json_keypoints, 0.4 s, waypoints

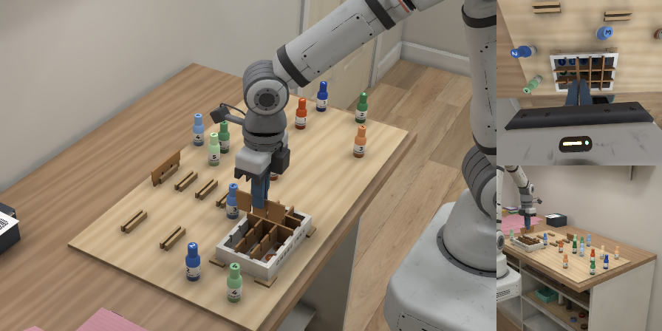R 404 240 123, 0 0 -100, 10 -99 0, 3. Camera -103 1093 894, 43 -69 -58, -84 -55 3
{"arm": {"points": [403.6, 240.2, 243.4, 402.9, 251.3, 123.4, 405.2, 228.4, 123.4]}}

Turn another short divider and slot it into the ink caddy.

{"arm": {"points": [397.6, 241.5, 219.6, 396.9, 252.0, 99.6, 397.9, 232.0, 99.5]}}
